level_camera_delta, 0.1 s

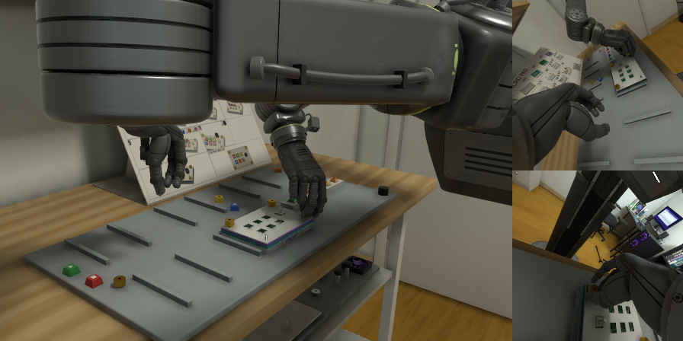R 98 311 777, 0 100 0, 45 0 -89, 14, tips 15 25 105, 19 55 105, 0 49 106, -8 34 53, -18 34 48. L -122 221 636, 0 100 0, -30 0 -95, 21, tips 13 -22 104, 20 -57 105, 5 -56 106, -8 -34 55, -18 -33 50. Base. Camera 361, 1 30 95, 100 -3 0

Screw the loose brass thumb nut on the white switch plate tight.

R500500500500500500503t493499500i506497500m504506500r500500500l500500500 L500500500500500500501t500500500i500500500m500500500r500500499l499500499 B500500500
